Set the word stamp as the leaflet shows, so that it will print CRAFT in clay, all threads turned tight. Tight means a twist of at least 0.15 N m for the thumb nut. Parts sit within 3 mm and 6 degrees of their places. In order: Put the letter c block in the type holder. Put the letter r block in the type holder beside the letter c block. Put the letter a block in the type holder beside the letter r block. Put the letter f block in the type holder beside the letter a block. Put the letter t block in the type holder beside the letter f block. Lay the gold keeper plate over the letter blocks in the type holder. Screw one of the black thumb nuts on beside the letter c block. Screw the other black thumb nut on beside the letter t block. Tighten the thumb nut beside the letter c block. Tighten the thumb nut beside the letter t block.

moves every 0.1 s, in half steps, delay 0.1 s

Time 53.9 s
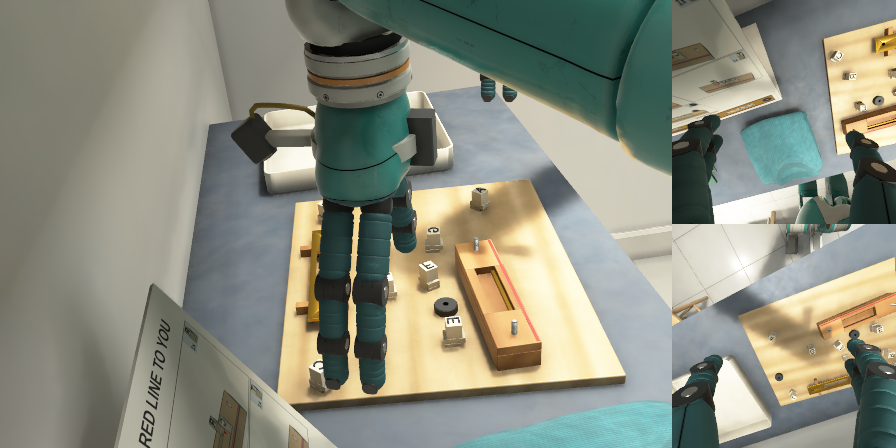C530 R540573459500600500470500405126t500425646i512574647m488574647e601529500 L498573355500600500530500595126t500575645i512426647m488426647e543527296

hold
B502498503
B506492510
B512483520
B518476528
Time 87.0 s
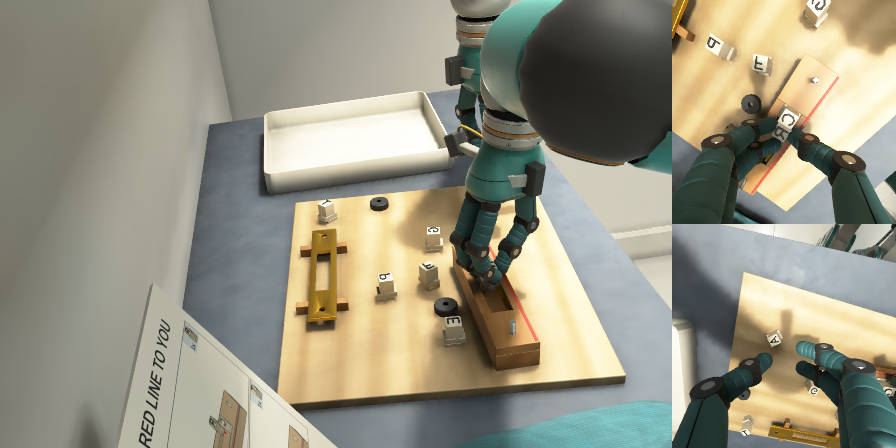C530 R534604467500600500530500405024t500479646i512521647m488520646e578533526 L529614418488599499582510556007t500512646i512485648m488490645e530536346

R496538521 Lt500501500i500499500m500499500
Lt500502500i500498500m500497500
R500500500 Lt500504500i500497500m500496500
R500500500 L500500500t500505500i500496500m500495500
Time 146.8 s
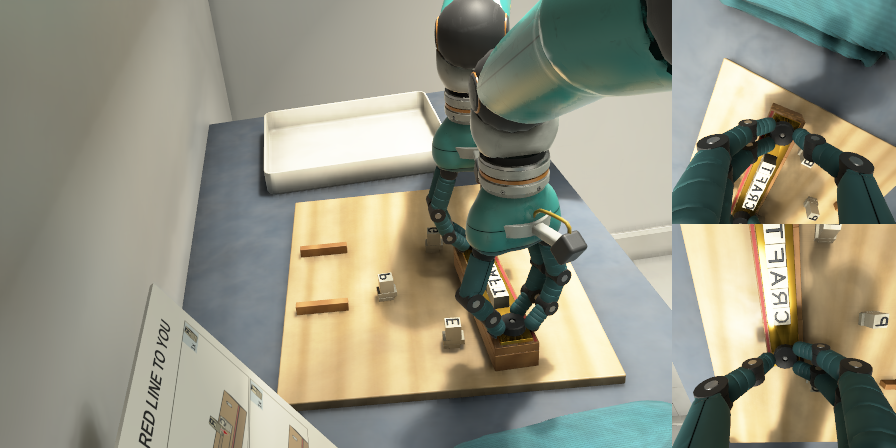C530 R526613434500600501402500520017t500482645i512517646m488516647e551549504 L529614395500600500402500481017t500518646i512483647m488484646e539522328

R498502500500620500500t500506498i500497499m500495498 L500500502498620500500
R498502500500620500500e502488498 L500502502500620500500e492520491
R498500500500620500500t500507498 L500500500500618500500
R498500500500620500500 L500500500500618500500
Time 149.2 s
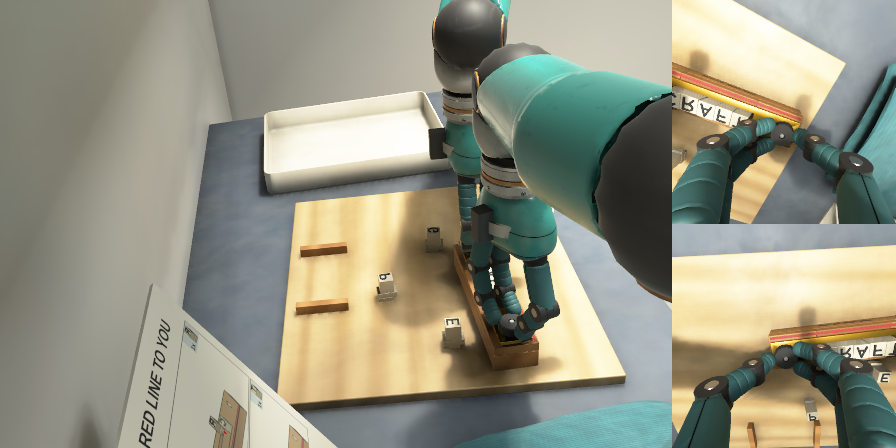C530 R525614434500600500499500400017t500483645i512517646m488517646e553536501 L529614394500600500537500407017t500517646i512483647m488483646e533541321

Rt500504499i500497499m500496499 Lt500495498i500504499m500504499
R500502500500496500500t500501500i500499500m500499500 L500500500500496500500t500498500i500502500m500501500
R500502500500492500500t500499500i500501500m500501500 L500500500500492500500t500501500i500499500m500499500
R500502500500486500500t500498500i500502500m500502500 L500502500500486500500t500502500i500498500m500498500
R500500500500476500500t500497500i500503500m500504500e499498496 L500502500500476500500t500503500i500497500m500497500
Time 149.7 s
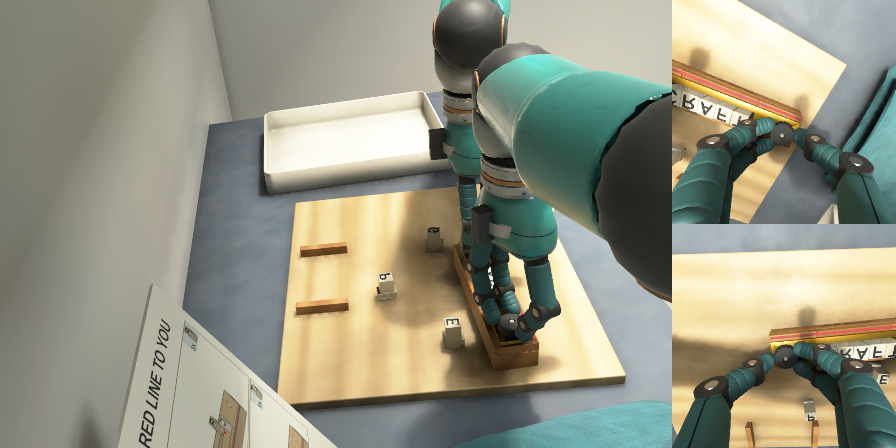C530 R525614434500600500503500400019t500482645i512518646m488518647e553536501 L529614394500600500541500409019t500518646i512482647m488482647e533541321

R500498500500442500500t500496500i500504500m500505500 L500498500500442500500t500504500i500496500m500496500
R498496500500404500500 L500496500500404500500t500505500i500495500m500495500e503486506
R498498500500386500500t500497500i500502500 L500496502500386500500m500497500
R498498498500384500500t500498500 L500498502500384500500i500498500e503484506
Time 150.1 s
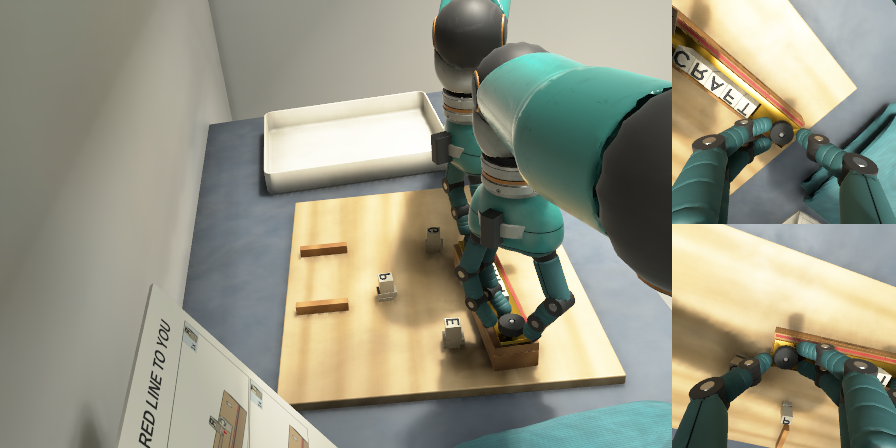C530 R525613435500600500543500410026t500478645i512522646m488522647e553537501 L529614394500600500574500433026t500522646i512479647m488478647e534540321

R500500498500384500500 L500500502502384500500
R500500498500382500500t500499500e498510500 L500500502502382500500e505480505
R500502500500382500500 L500500502500382500500
R500498498500382500500 L500500502500384500500
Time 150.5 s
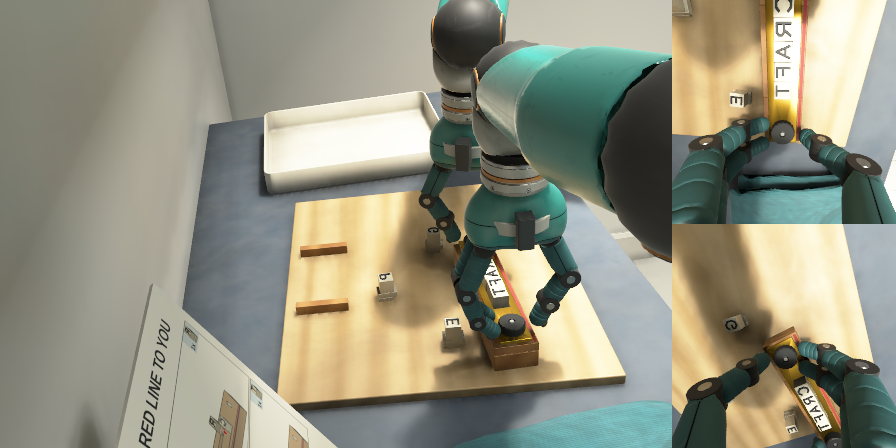C530 R525613434500600500597500474029t500476646i512522646m488523647e552540502 L530613395500600500599500513030t500524646i512477647m488477647e534536322

R500500498500384500500 L500500500500384500500e505484503
R500500498500384500500e498508500 L498500500500382500500
R502500500500382500500 L498500502500382500500
R502500500500382500500 L498500502500384502500
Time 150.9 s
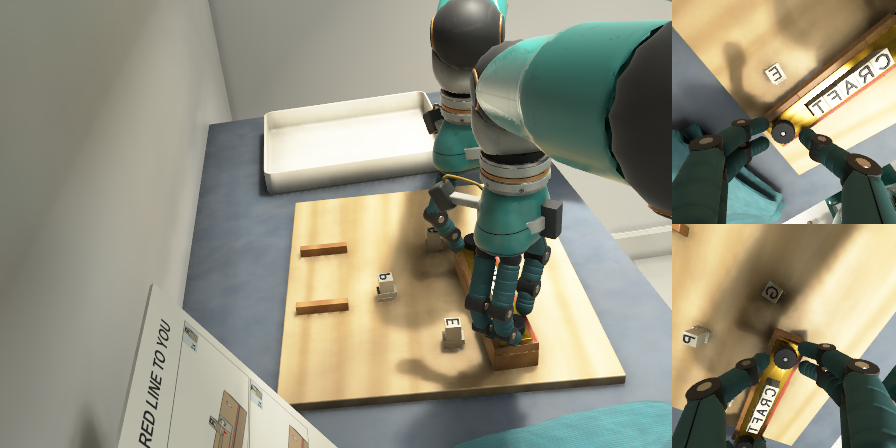C530 R525613434500600500582500557029t500476646i512522646m488523647e552543502 L529613395500600500554500584030t500524646i512477647m488477647e535533324

R502500498500384500500e498510502 L498500500500384502500e507478505
R500500500500384500500 L500500498502382500500
R502500500500382500500 L500498500502382500500
R502502500500382500500e501510504 L498500500500384500500e506482509
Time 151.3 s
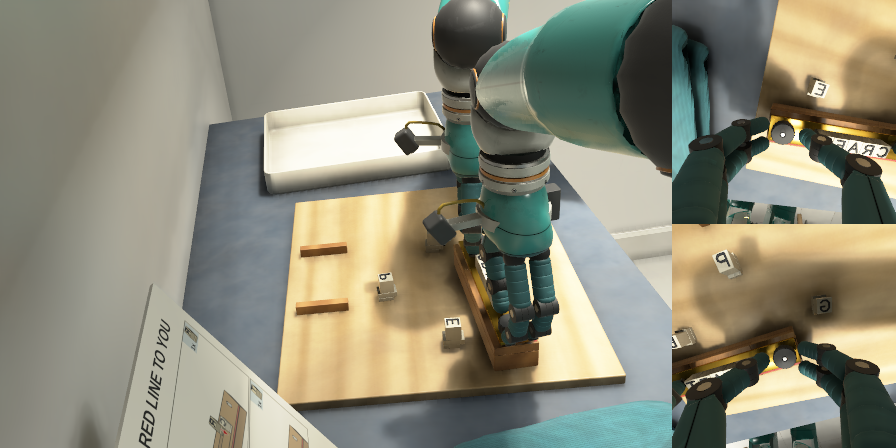C530 R525613434500600501509499600029t500476646i512522646m488523647e551545503 L529613395500600500470500595030t500524646i512477647m488477647e536529325

R500500500500382500500 L498500500500384500500
R500498502500384500500 L500500498500382500500e510476508
R502500502500384500500 L500500498502382500500
R500500502500382500500e501506504 L500498498500384500500e510476510
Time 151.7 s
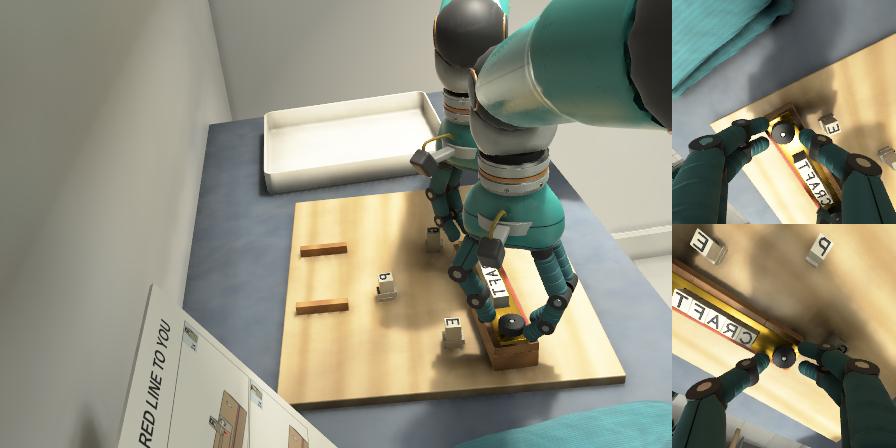C530 R525613434500600501430500571029t500476646i512522646m488523647e551548503 L529613395500600500408500539030t500524646i512477647m488477647e538525327

R500500502500382500500 L500500498500384500500
R500500500500384500500 L500500500500384500500e511474514
R500502500500384500500 L502500500502382500500
R498500500500382500500 L500500500502382500500
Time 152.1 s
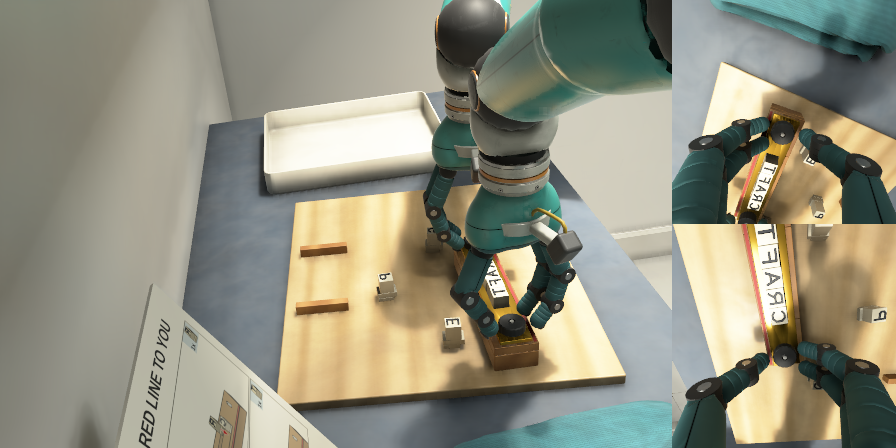C530 R525613434500600500402500482029t500476646i512522646m488523647e551550504 L529613395500600500416500446030t500524646i512477647m488477647e541519330

R498502502500382500500e500506502 L502502500500384500500e514474520
R500502502500392500500 L500502500500392500500
R500500502500432500500 L500500500500430500500
R500500500500474500500 L500500500
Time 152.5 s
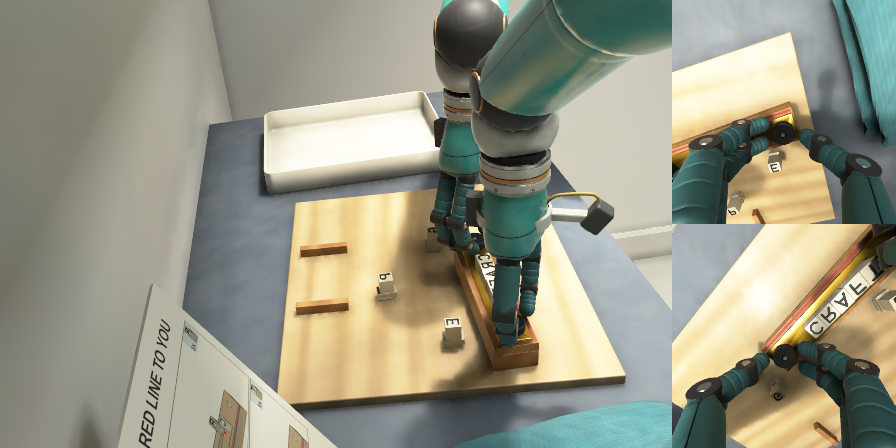C530 R525613434500600500440500420029t500476646i512522646m488523647e551552505 L529614394500600500475500403030t500524646i512477647m488477647e543515333

hold
hold
Rt500504500i500497500m500496500 Lt500495500i500505500m500505500
Rt500505500i500496500m500495500 Lt500494500i500506500
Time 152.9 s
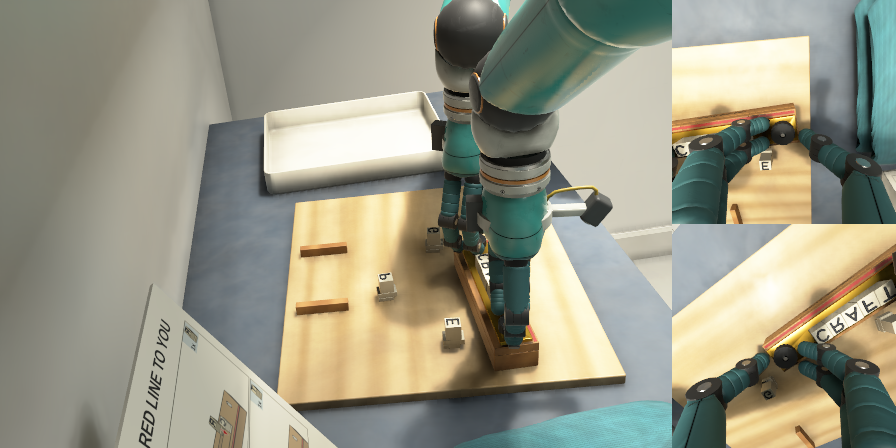C530 R525613435500600500449500414028t500477646i512522646m488522647e551552505 L529614395500600500486500401029t500524646i512477647m488478647e543514334

Rt500505500m500495500 L500500498t500494500m500505500
R500500498502508500500t500505500i500496500m500495500 L500500498502508500500t500494500i500506500m500505500
R500500498502550500500t500505500i500496500m500495500 L500500500500548500500t500494500i500506500m500505500
R502500500500594500500t500501500i500496500m500495500 L500500500500592500500t500498499i500502499m500501499
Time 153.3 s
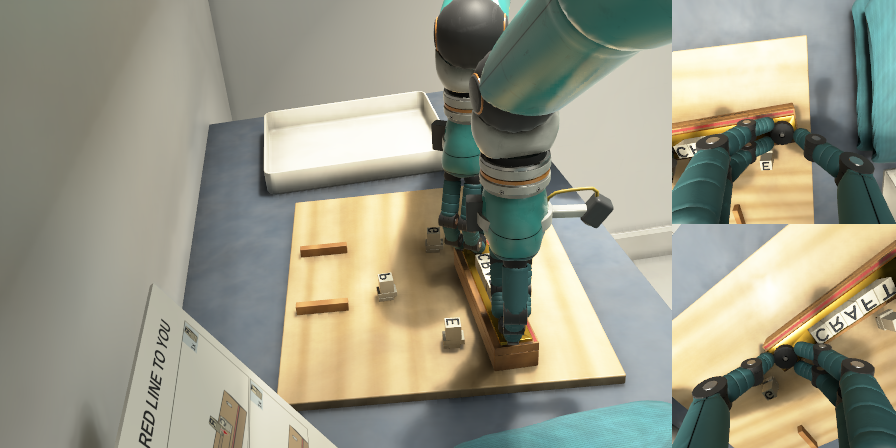C530 R525613434500600501444501417019t500481646i512518646m488518647e551552504 L529614394500600500479500402019t500518646i512482647m488482647e543514333

R502502500498614500500t500502499i500501500m500499499e502488500 L498500500500614500500t500495497i500503498m500503498e487524484
R502502498500618500500t500505498i500498499m500497498 L498502500500620500500t500491496i500505497m500505498
R500500498500620500500t500509497i500496499m500495498 L500500502498620500500t500492497
R500500498500620500500 L500500502500618500500
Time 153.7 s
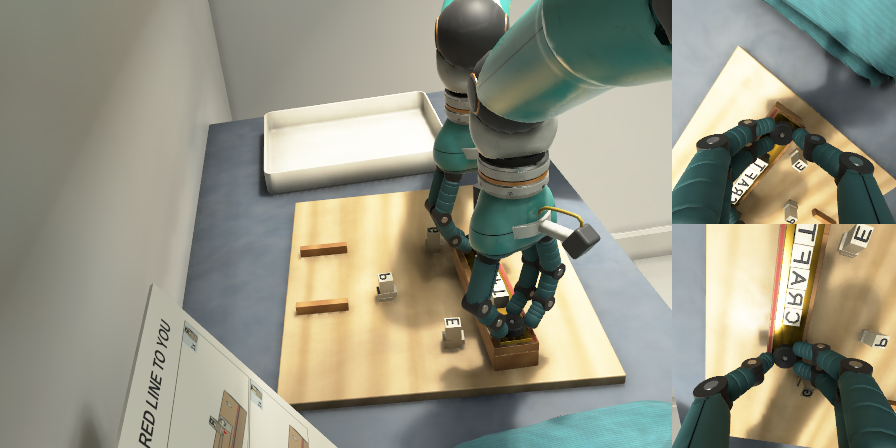C530 R526614434500600501400500498018t500482646i512517646m488517646e551550504 L529614394500600500408500460017t500517646i512483646m488483646e540521329

R500500498500620500500i500496499e502488498 L500500502500620500500e492520489
R500502498500620500500 L500500502500620500500
R498502500500620500500m500494498 L500500502500620500500
R498502500500620500500t500506498e502488498 L500502500500618500500e492518491
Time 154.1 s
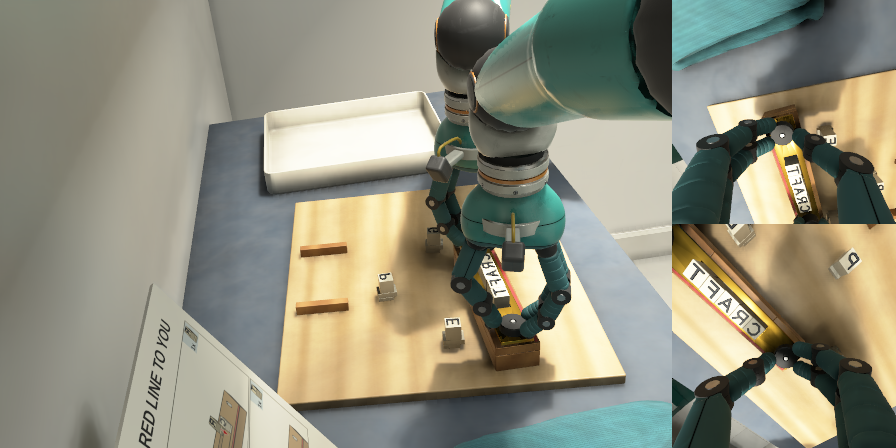C530 R526613434500600500427500568017t500483646i512517646m488517647e551548503 L529614395500600500406500535017t500517646i512484646m488483646e538525327

R498502500500620502500 L500502500500618502500
R498502500500620502500 L502500500500620502500
R498502500500618500500e501488496 L502500500498620500500
R498502502500618500500 L502502500498620500500e495514495
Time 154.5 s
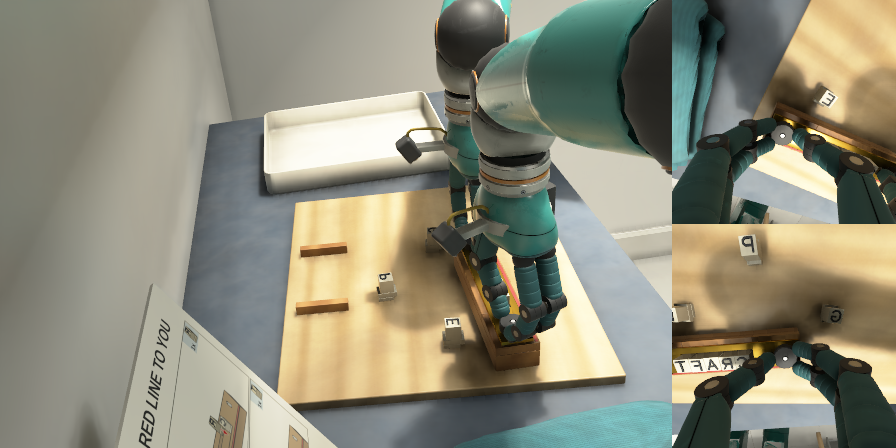C530 R525614434500600500507500600017t500483646i512517646m488516646e551546503 L529613395500600501468499595016t500517646i512484646m488483646e536529325

R498500502500620500500 L502502500498620500500
R498502502500620500500 L502502498500620500500
R498502502500620500500 L502502498500618500500e496516490
R498502502500620500500 L502502498498618500500i500503500
